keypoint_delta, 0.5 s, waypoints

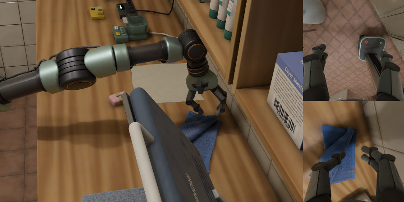R 200 829 1062, 31 95 3, 94 -30 -19, 38, tips 0 -28 145, 12 27 147, -12 27 147. L -813 899 1530, 0 100 0, 84 0 -55, 126, tips 0 75 145, 12 -74 147, -12 -74 147. Camera 917, 2 60 80, 100 -3 0

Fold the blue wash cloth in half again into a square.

R404515428410491486427530510t500500500i500500499m500500500 L500500500500500500500500500
